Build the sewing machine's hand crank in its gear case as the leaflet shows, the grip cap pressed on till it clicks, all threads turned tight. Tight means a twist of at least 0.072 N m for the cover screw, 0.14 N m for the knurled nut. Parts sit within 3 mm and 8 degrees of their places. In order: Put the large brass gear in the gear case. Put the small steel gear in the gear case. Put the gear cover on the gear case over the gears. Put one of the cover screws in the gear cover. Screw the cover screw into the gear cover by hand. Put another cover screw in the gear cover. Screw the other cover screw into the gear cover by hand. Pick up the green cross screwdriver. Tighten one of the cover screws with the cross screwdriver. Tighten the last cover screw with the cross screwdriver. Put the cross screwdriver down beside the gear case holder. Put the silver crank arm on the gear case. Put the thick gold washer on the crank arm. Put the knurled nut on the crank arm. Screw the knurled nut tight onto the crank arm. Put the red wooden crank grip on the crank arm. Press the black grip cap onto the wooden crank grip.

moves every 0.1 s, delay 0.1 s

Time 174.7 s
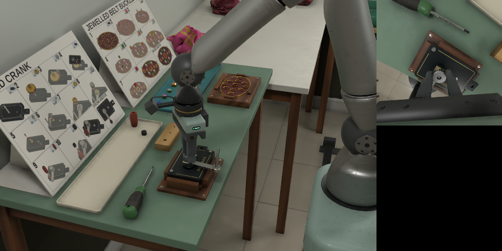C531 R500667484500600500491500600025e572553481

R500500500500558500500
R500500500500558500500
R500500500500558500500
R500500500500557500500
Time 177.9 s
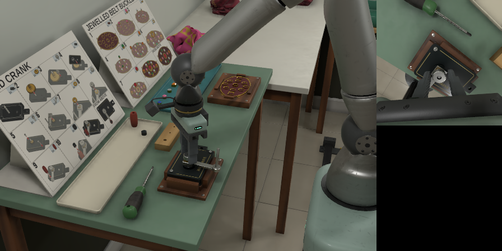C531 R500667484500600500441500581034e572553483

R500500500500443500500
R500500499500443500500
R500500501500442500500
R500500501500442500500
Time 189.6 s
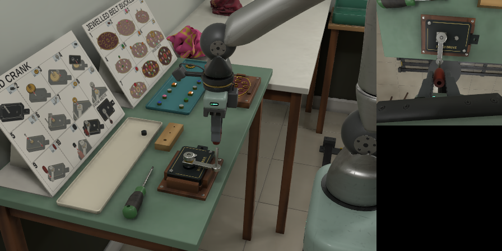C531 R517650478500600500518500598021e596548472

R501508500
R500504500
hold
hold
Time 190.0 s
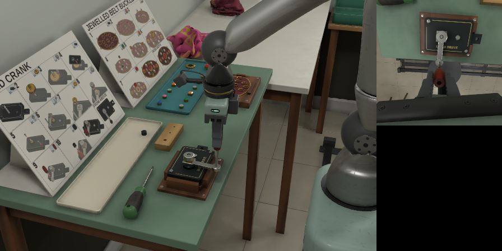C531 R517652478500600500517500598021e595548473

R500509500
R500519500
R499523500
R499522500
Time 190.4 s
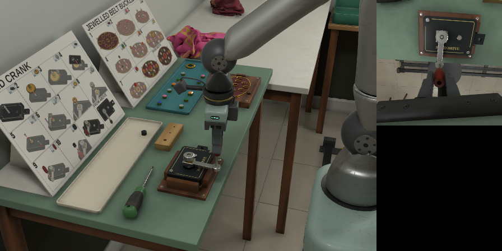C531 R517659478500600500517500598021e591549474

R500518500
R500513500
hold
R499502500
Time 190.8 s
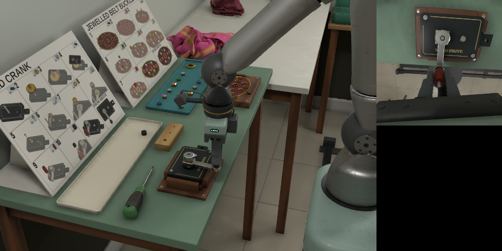C531 R517665478500600500517500598021e587549476

hold
hold
R500500501500500500513
hold
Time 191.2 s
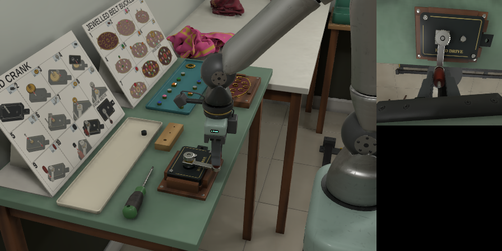C531 R517665478500600500517500598034e587549476

R500500500
hold
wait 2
R500486500
R499472501
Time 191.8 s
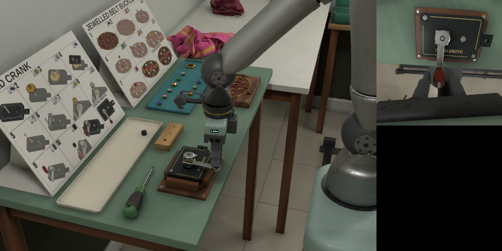C531 R517663478500600500517500598034e589549475

R497467504
R493471509
R488479515
R483489520
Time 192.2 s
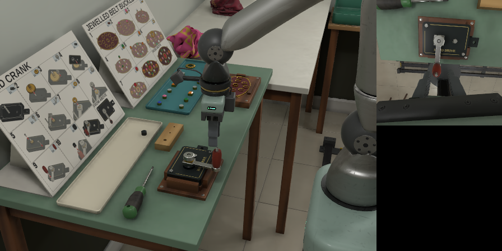C531 R514650482500600500517500598034e593549474

R477502527
R473512533500500500497
R470518537
R469520538
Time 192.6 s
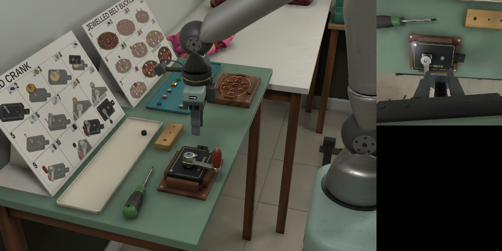C531 R502654496501600500517500598031e580551482

R469521538
R469521538e465517529
R469521538
R469521539500500501497
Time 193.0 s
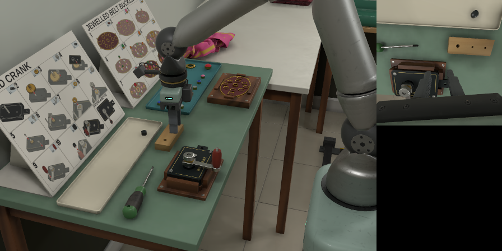C531 R488663513501600499517500598031e564559494

R468521538501500501497
R468521538
R470520536
R473518533
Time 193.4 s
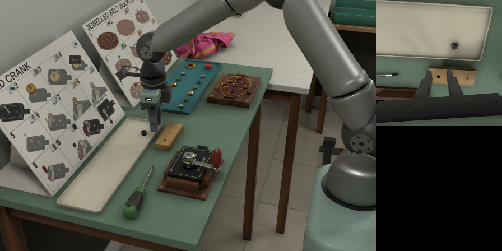C531 R474673530500600500517500598028e550571505

R479513525
R486509516
R494504507
R498501502
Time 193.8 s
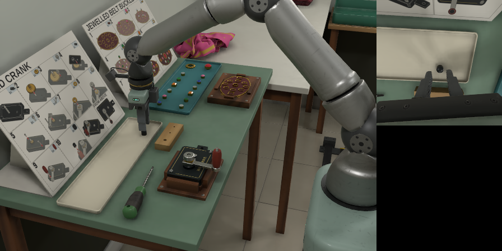C531 R468677538500600500517500598028e544578510

hold
hold
R500507500
R500513500
R500514500
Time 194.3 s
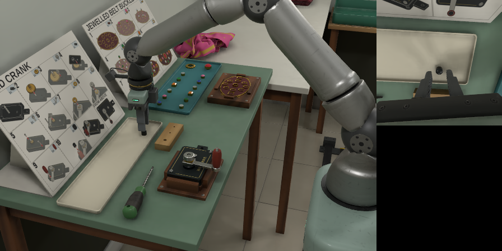C531 R468679538500600500518500598028e543579510

R500511500
R500507500
hold
hold
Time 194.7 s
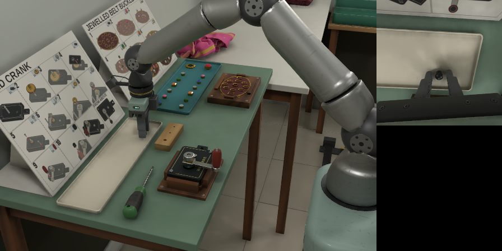C531 R468683538500600500518500598028e542580511

R500500500500500500472
hold
hold
hold
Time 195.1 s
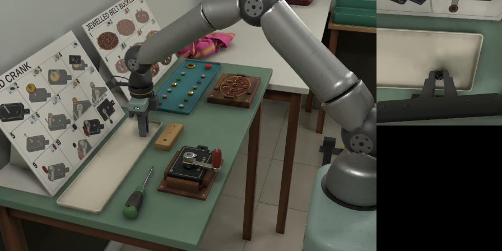C531 R468683538500600500518500598015e542580511

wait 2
R502488497
R507478492
R517476480
R525480468
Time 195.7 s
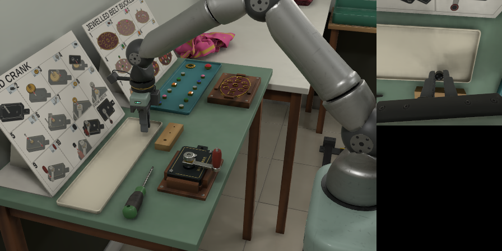C531 R472676534500600500517500598015e547574507

R529481463
R530482463
R531482463
R531482462
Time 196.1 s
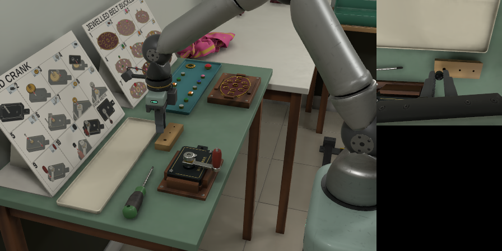C531 R485667517499600501517499598015e560561496

R531482462
R530482462
R530482463
R531482463
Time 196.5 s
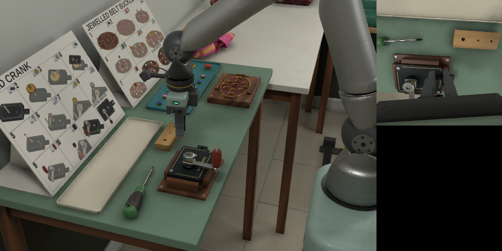C531 R499659501499600501518499598015e575553485

R531482462
R530483463
R528484465
R524486469
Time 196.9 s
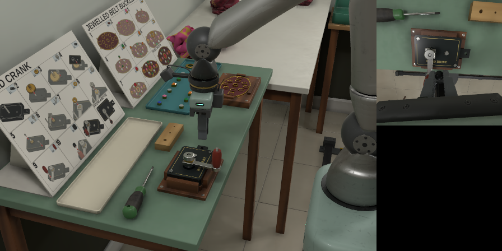C531 R512652484499600501518499598015e591549475

R515496480
R507506491
hold
R500501499
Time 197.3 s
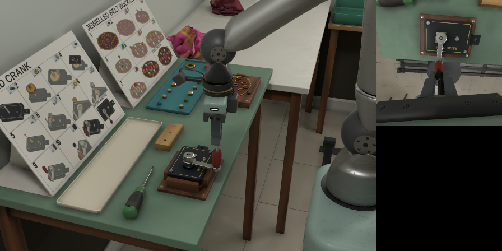C531 R517652479500600500518500598015e595548473

hold
hold
R501505500
R502510500
R502511500
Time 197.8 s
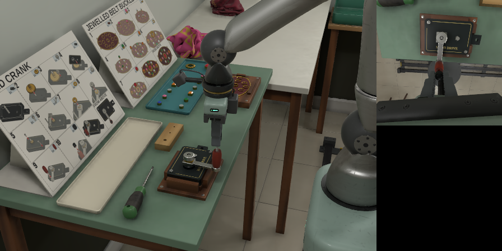C531 R517653478500600500518500598015e595548473

R501508500
R500504500
hold
hold
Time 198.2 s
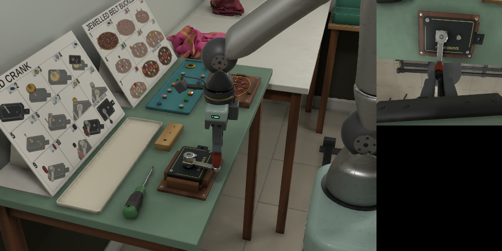C531 R517656478500600500517500598015e593549474

hold
R500502500
R500504500
R500505500
R500505500
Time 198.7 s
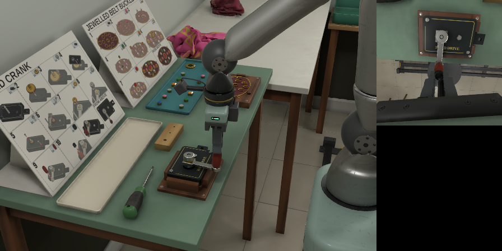C531 R518657478500600500518500598015e593549474

R500506500
R500506500
hold
hold
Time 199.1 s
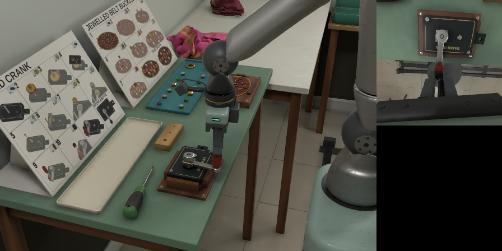C531 R518658478500600500518500598015e593549474

R499502501
R498499501
R497497501
R497497501
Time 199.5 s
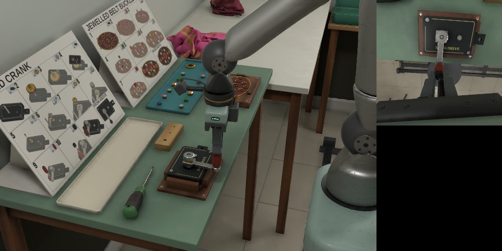C531 R517657478500600500517500598015e593549474

R497496501
R497496501
hold
hold
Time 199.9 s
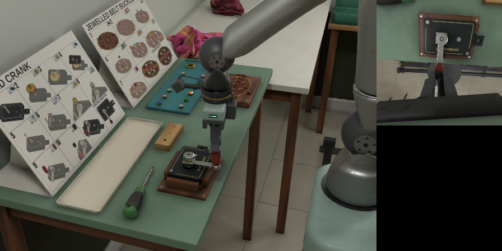C531 R516656479501600500517500598015e592549474

R500502500
R500505500
hold
hold
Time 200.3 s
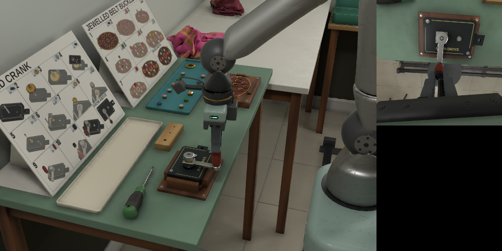C531 R517657479500600500517500598015e592549474

hold
R498502501500500500513
hold
hold
hold
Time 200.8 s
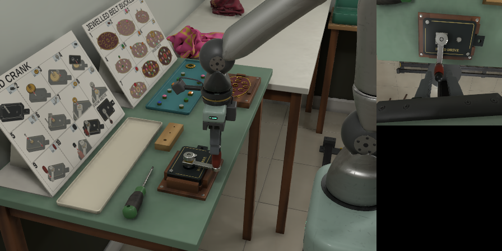C531 R516657479500600500517500598028e592549474

hold
hold
R501491500500500500505
R500480500500500500514
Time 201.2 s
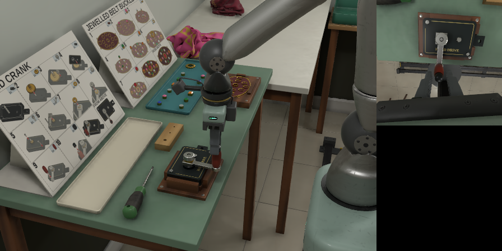C531 R516656479500600500517500598033e593549474

R500470500
R500465500500500500506
R501467500
R500472500
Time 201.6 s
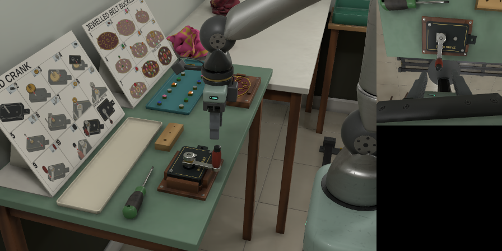C531 R517641479500600500517500598048e600548471

R500480500
R500487500
R500493500
R499498500500500500503
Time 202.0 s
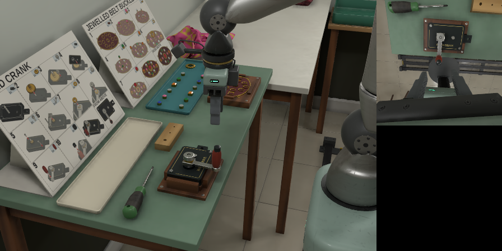C531 R517635479500600500517500598048e602548470

hold
hold
hold
hold
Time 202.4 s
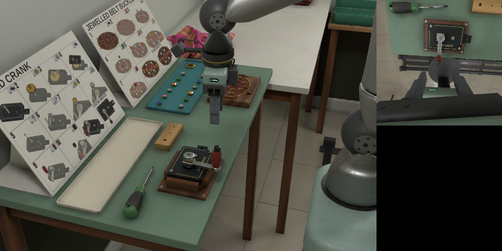C531 R516635479500600500517500598051e602548470

hold
hold
hold
hold
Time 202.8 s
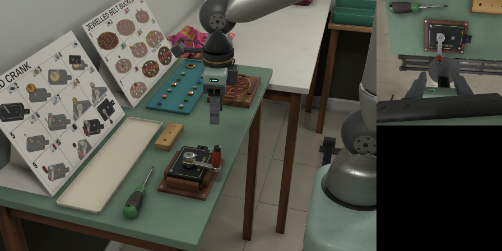C531 R516635479500600500517500598051e602548470

hold
hold
hold
hold
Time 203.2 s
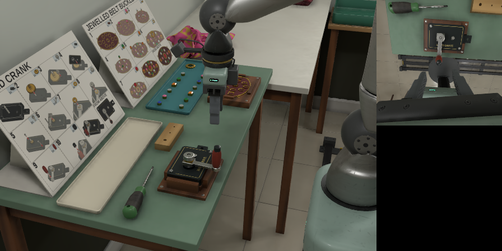C531 R516635479500600500517500598051e602548470

done
